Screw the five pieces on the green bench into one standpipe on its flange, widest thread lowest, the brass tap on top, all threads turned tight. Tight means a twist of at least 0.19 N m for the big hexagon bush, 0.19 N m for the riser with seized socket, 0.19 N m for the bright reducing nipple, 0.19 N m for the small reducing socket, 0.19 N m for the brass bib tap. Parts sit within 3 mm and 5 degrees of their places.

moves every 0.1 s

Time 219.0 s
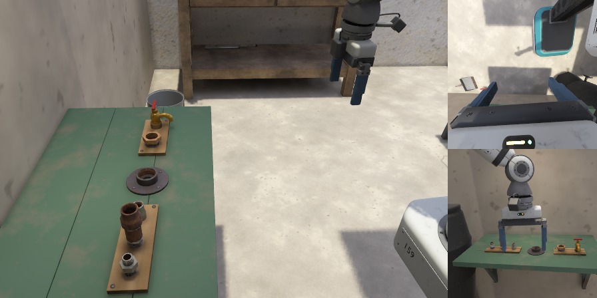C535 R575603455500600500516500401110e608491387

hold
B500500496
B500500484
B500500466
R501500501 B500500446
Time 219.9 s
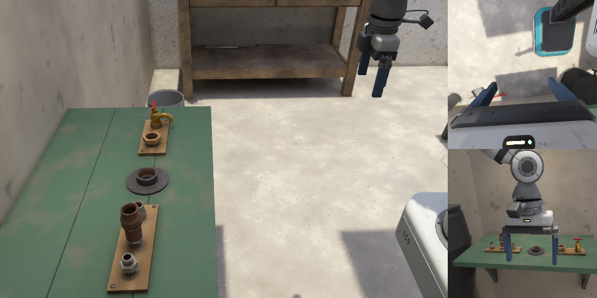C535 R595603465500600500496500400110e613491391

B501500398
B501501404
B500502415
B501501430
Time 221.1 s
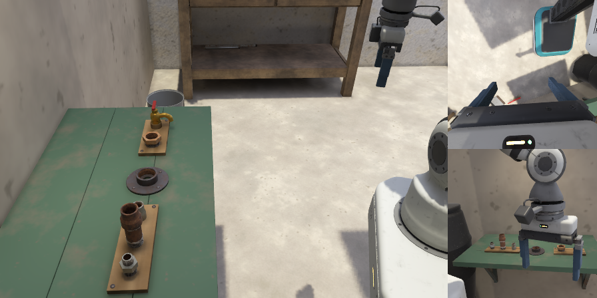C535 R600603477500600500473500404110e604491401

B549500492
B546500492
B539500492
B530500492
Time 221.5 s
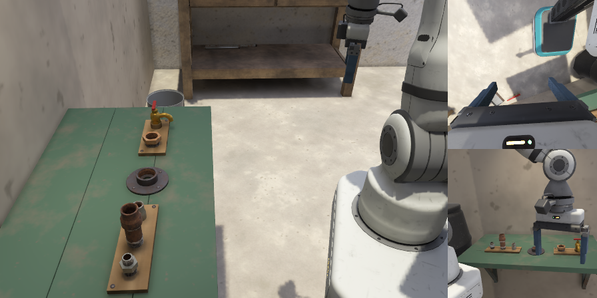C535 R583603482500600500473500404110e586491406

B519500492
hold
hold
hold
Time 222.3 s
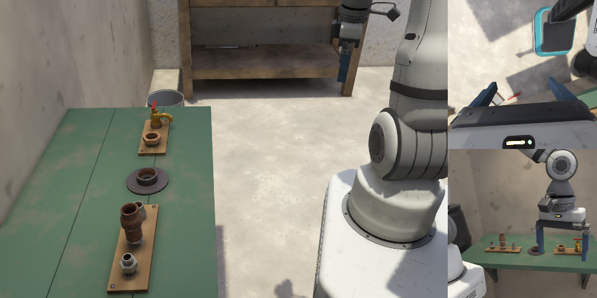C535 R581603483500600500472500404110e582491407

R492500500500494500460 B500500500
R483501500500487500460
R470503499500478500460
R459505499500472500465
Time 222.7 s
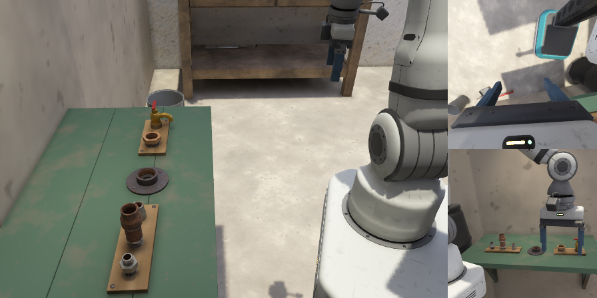C535 R573604483500600500494500400085e580491407

R448508499500468500500
R440512499500468500500
R436515498500468500500
R436516498500469501500
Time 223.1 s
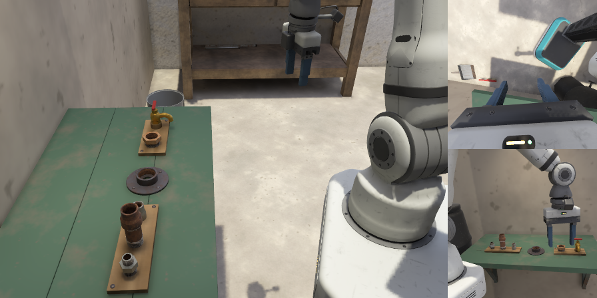C535 R548609482501600500538499408064e573493412

R436517499500468501500
R436518499500468501500
R436520499500468501500
R436520499500469501500
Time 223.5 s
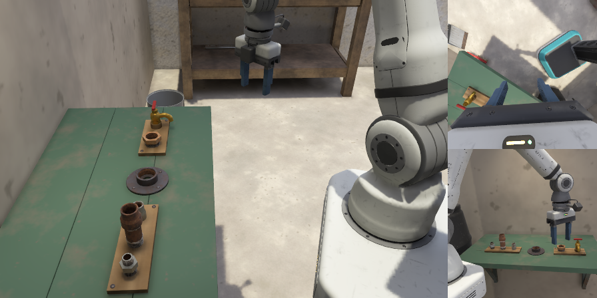C535 R523617481500600500574499433064e561497419

R437521499500469501500
R437521499500468501500
R437522499500468501500
R437523499500468501500
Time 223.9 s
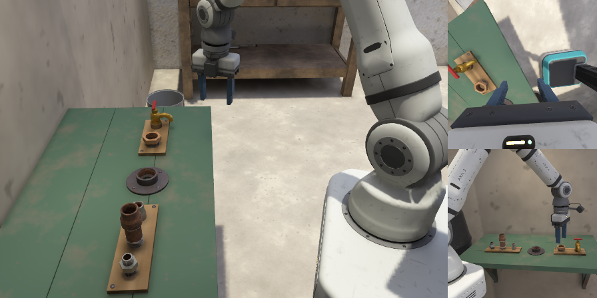C535 R497625481500600500596500472064e545505426

R438524499500469500500
R439524499500469500500
R441524499500468501500
R445523499500468501500
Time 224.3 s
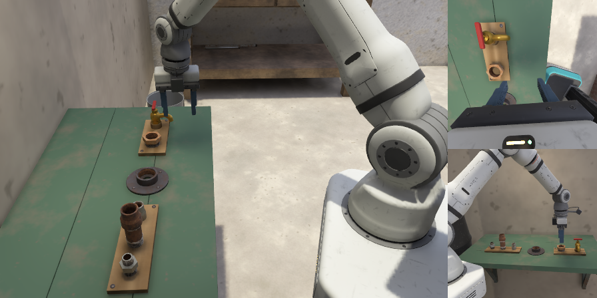C535 R473635480501600499599499517064e529518430

R452522499500469501500
R459520500501472501500
R468517500500478501500
R475514500500485501500
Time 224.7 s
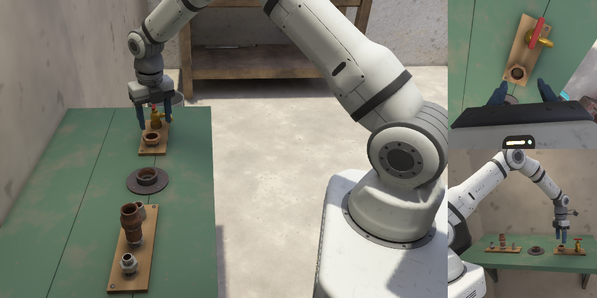C535 R457643480501600500586500550064e518530432

R485511500500493501500
R493508500
R498504500
hold
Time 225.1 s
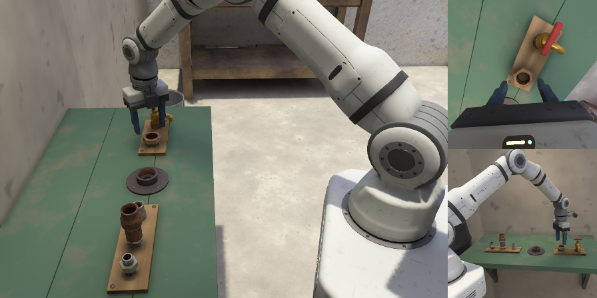C535 R454646480500600500584500554064e515534433

R500500500
hold
R500501500
R500506501500499500500
R501512501
R501517501
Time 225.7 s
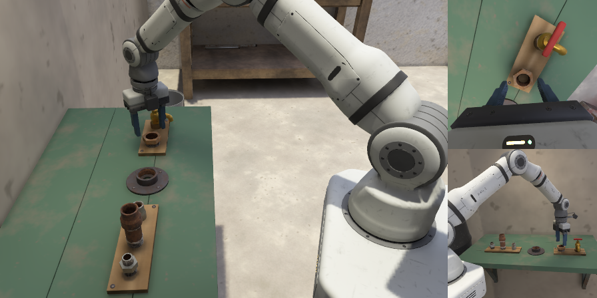C535 R454648480500600500584500554064e514535434

R501519500
R501515500
R500510500501500500469
hold
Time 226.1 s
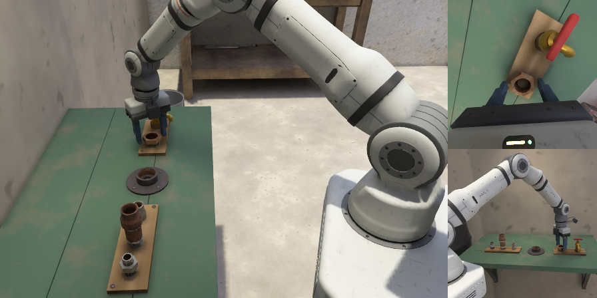C535 R455655480500600500584500554064e513538435

R500502499500500500500
hold
hold
hold
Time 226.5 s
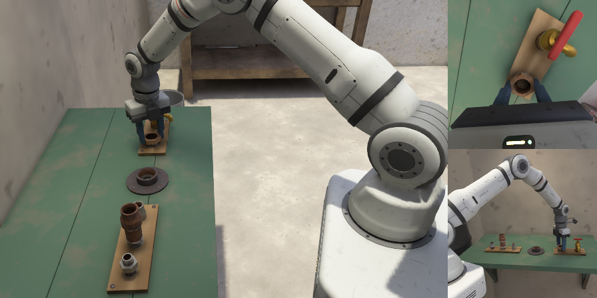C535 R455655480500600500584500554046e513539435

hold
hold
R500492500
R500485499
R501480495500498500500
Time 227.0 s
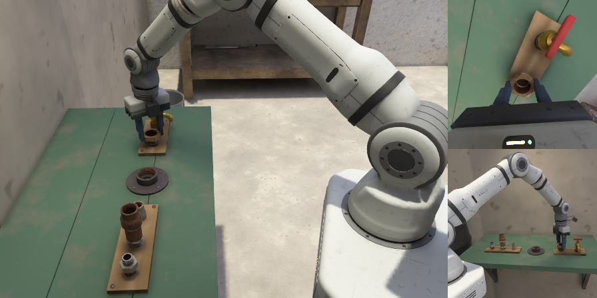C535 R455652479500600500584500554046e513537434

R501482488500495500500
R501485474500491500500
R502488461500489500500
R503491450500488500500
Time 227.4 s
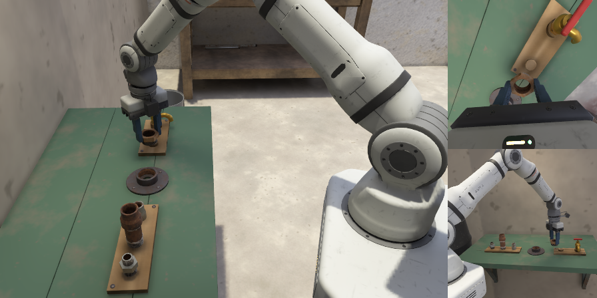C535 R455646468500600500576500564046e515529428

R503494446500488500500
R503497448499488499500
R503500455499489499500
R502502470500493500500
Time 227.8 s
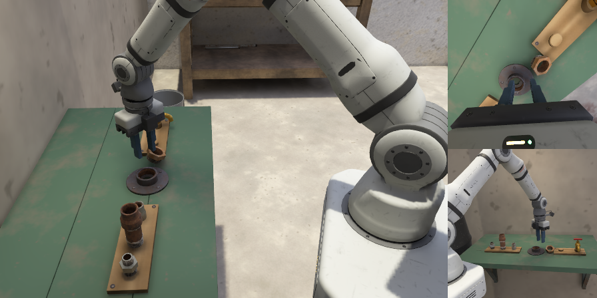C535 R457645448500600500565500576033e515522418

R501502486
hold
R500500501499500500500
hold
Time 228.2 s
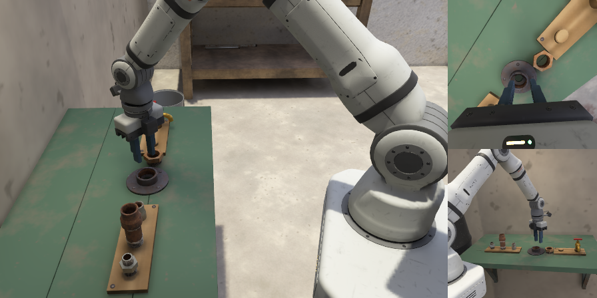C535 R457645446500600500564500577033e515521416

hold
R501500507500504500531
R502499516500508500500
R503500527500513500500
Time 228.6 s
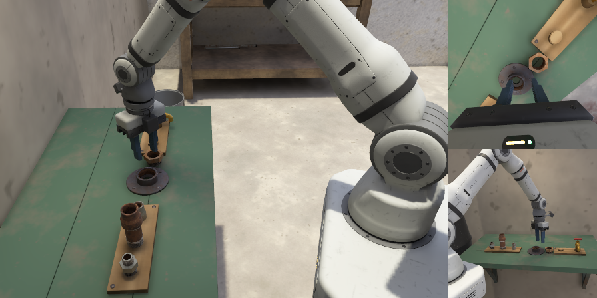C535 R457645451500600500570500572043e515522417

R503502532500515500500
R503506530500513500500
R502509523500509500500
R501510513
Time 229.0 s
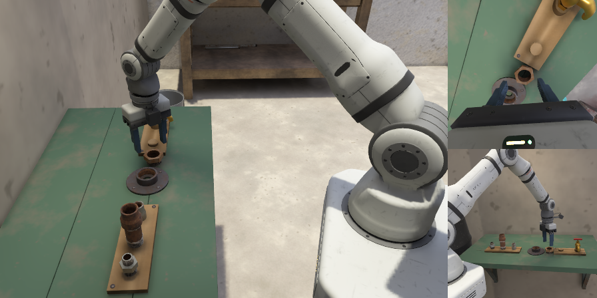C535 R458648461500600500581500559064e516525424

R500509505
R500505501
hold
hold
R500500500
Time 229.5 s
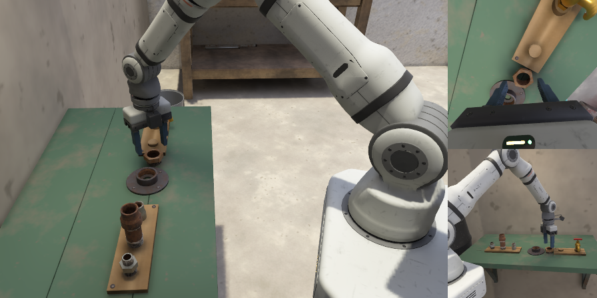C535 R458650462500600500581500559064e515527425

R500500500500503500500
R500501501500515500500
R501503501500528500500
R502505501500540500500
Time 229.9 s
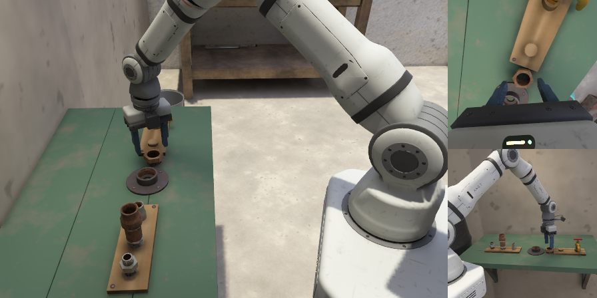C535 R458651462500600500590500543064e514528425

R502507501500547500500
R501508500500546500500
R500509500500539501500
R500510500500525501500
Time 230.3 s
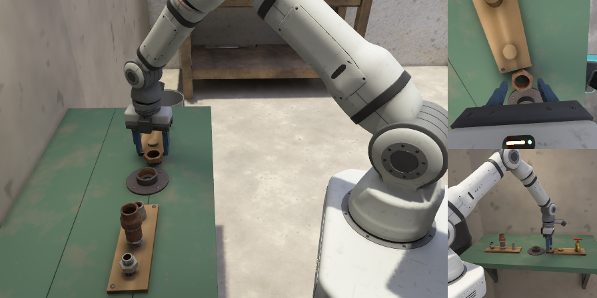C535 R458654462500600500599500483064e514529426

R501511500500512500500
R500510500
R499507500500501500469
R500503500
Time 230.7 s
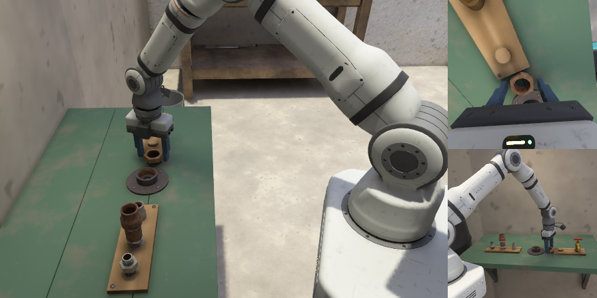C535 R458658462500600500596500472062e512532427

hold
hold
hold
hold
hold
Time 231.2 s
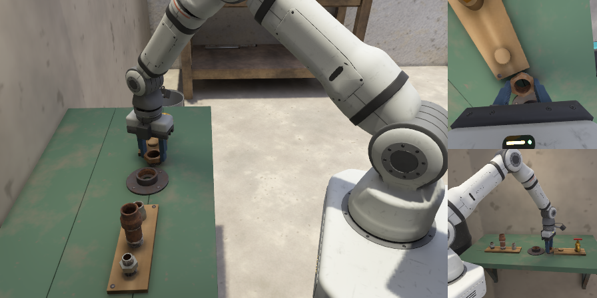C535 R459658462500600500596500472046e512532427

R500493500
R500485500500497500500
R500479497500488500500
R500478493500476500500
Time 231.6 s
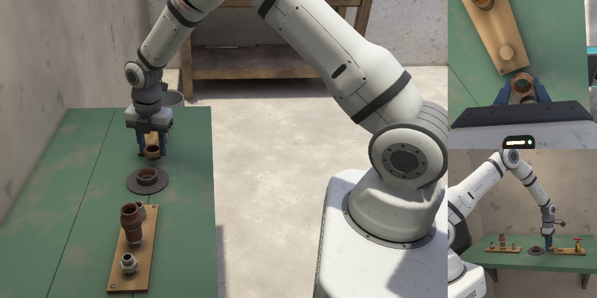C535 R458652462500600500598500483046e514529426

R499478482501460499500
R498480472501448499500
R497485465500443500500
R497492465499446500500
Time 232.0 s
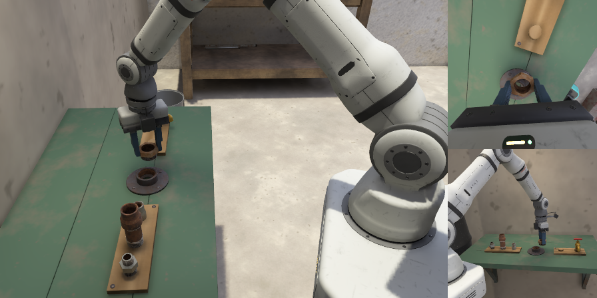C535 R458645451500600500586500551046e516522419

R498499470499458500500
R498504476500472500500
R499507486500486500500
R500508494500495500500
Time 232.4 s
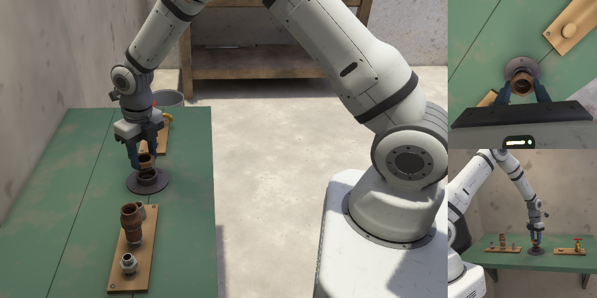C535 R457647442500600500563500578046e515520414

hold
hold
R500499500500500500500
hold
hold
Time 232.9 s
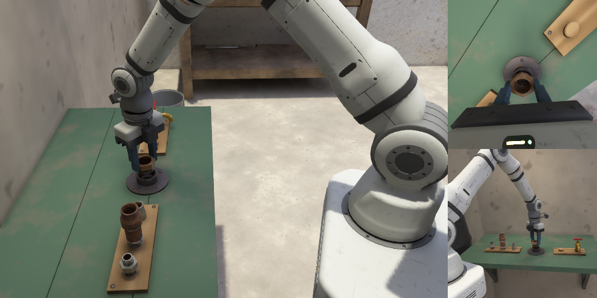C535 R457648442500600500563500578046e514521414

R500502500
R500504500
R500505500
R500505500
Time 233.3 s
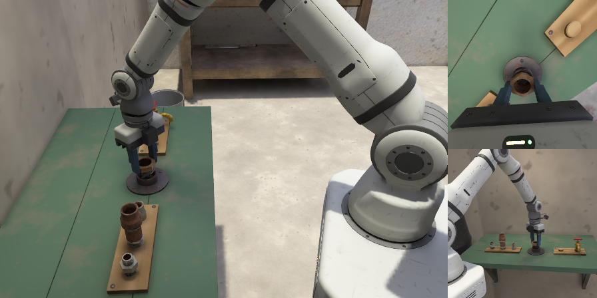C535 R457650442500600500563500578046e514522415

R501505500
R501505500
R500504500
R500504499
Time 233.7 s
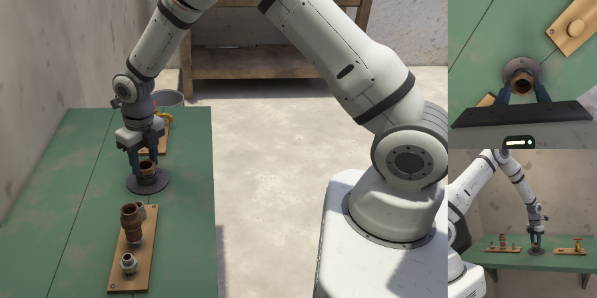C535 R457652442500600500563500578046e513523415

R500503499
R500502500
hold
hold
R500501499500517500500
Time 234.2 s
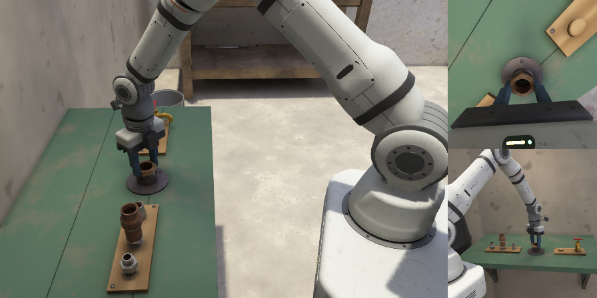C535 R457652442500600500563500578046e512524415

R500501499500536500500
R500501499500552500500
R500501499500559501500
R500501499500563501500
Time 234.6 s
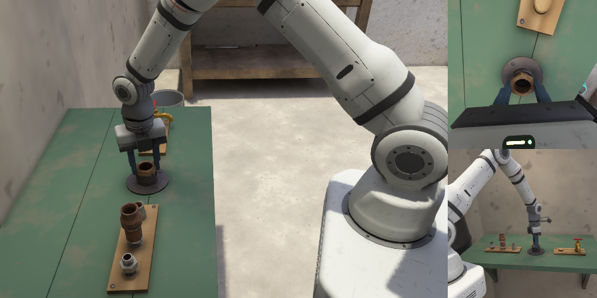C535 R457652442500600500597500526046e512524415

R500501499500564501500
R500501499500564501500
R500501499500564501500
R500501499500564501500
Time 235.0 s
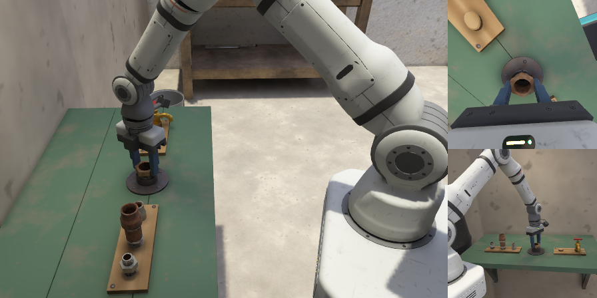C535 R457653442501600500581500441046e512524415

R499501499500564501500
R499501500500564501500
R499501500500564501500
R499501500501564501500
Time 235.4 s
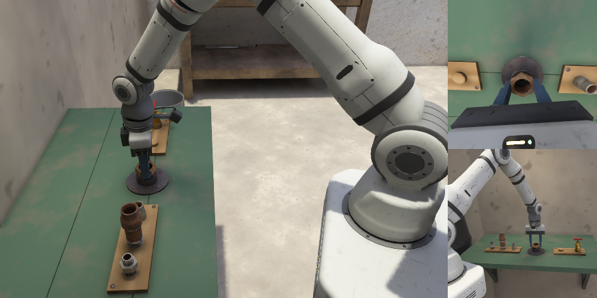C535 R457653442501600500506500400046e512524415

R499501500501564501500
R499501500501564501500
R499501500501564501500
R500501500501564501500
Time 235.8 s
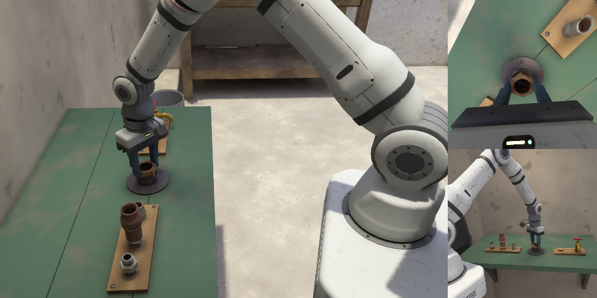C535 R457653442500600500426500432046e512524415

R500501500500564501500
R500501500500564501500
R500501500500564501500
R500501500500564501500
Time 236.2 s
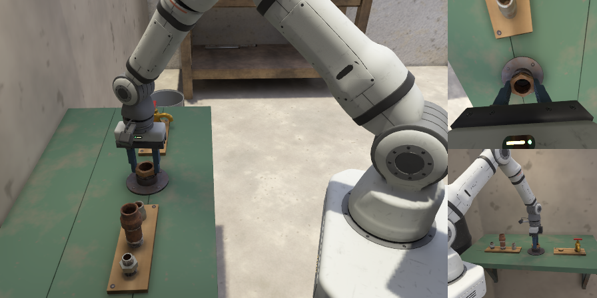C535 R457653442500600500401500515046e512524415

R500501500500564501500
R500500500500564501500
R500500500500563501500
R500500500500563501500
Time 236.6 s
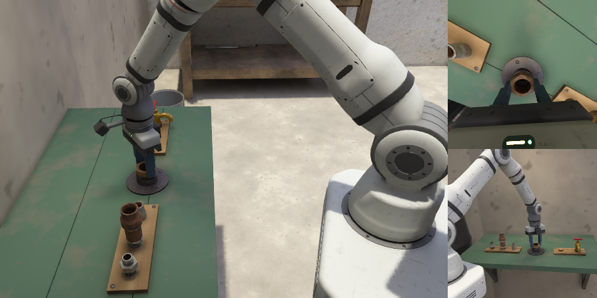C535 R457653442501600500449500586046e512524415

R500500500500561501500
R500500500501550501500
R500501500501536500516
R500501500500519500500
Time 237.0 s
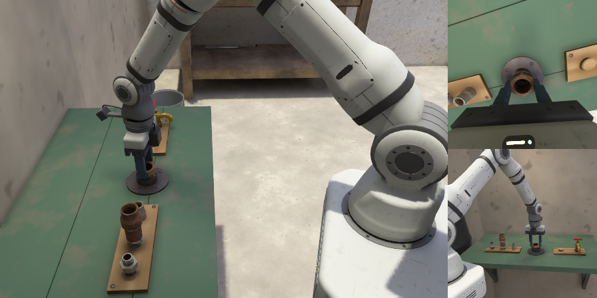C535 R457653442500600500517500599046e512524415

hold
R500500500501501500500
hold
hold
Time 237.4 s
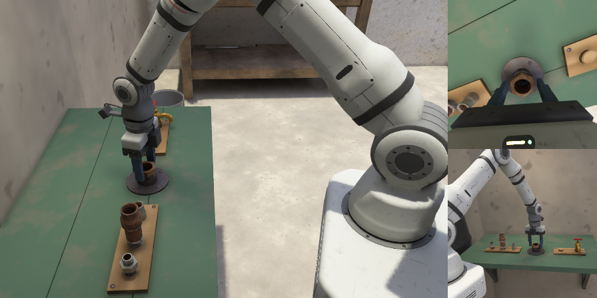C535 R457653442500600500523500597062e512524415

R500500500
hold
hold
R500500500500483500500
R500500500500464500500
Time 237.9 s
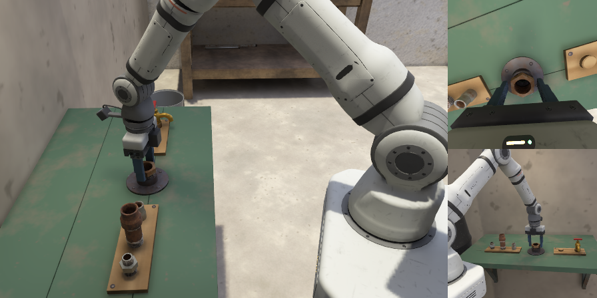C535 R457653442500600500508500600062e512524415

R500500500500449500500
R501499500500443500500
R501499500500440500500
R500499500500439500500
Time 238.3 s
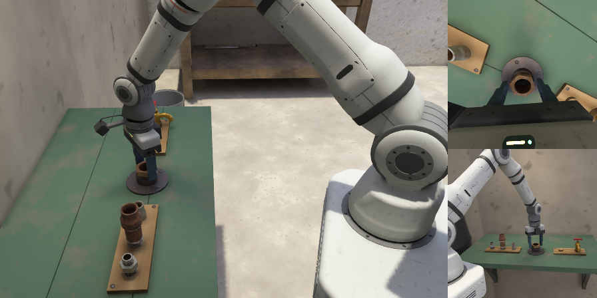C535 R457653442500600500435500576062e512524415

R500500500500438499500
R500500500500438499500
R500500500500438500500
R500499500500439500500
